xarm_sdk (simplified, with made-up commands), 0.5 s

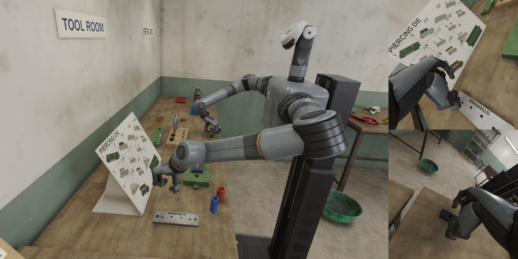R 361 -465 20, 0 0 -100, -98 18 0, 19, tips 18 22 107, 26 70 109, 6 44 75, -13 40 67. L 520 300 112, 0 0 -100, -88 48 0, 18, tips 17 -23 107, 26 -70 109, 6 -44 75, -13 -40 66. Base. Camera 385 976 633, 7 -92 -38, -99 -10 6
right.set_servo_cartesian([361.4, -465.1, 19.6, -179.9, -0.2, -100.5])
right.set_gripper_position(165)
right.move_thumb(17.6, 21.9, 107.3)
right.move_index(26.1, 70.4, 109.0)
right.move_middle(5.6, 43.7, 75.0)
right.move_ring(-13.1, 40.0, 66.9)
left.set_servo_cartesian([520.3, 300.1, 112.0, -179.9, -0.2, -118.7])
left.set_gripper_position(158)
left.move_thumb(17.0, -22.6, 107.2)
left.move_index(26.1, -69.8, 109.0)
left.move_middle(5.6, -44.1, 74.8)
left.move_ring(-13.1, -40.2, 66.4)
base.move(0.0, 0.0, 0.0)

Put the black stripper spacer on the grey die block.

right.set_servo_cartesian([361.6, -464.9, 0.9, -179.9, -0.2, -100.6])
right.set_gripper_position(168)
right.move_thumb(17.5, 21.9, 107.3)
right.move_index(26.1, 69.9, 108.6)
right.move_middle(5.6, 43.7, 75.2)
right.move_ring(-13.1, 40.0, 66.2)
left.set_servo_cartesian([520.5, 300.0, 112.0, -179.9, -0.2, -118.7])
left.set_gripper_position(157)
left.move_thumb(17.1, -22.1, 107.7)
left.move_index(26.4, -69.2, 108.9)
left.move_middle(5.6, -43.7, 74.5)
left.move_ring(-13.1, -40.0, 66.5)
base.move(-0.1, 0.0, 0.0)
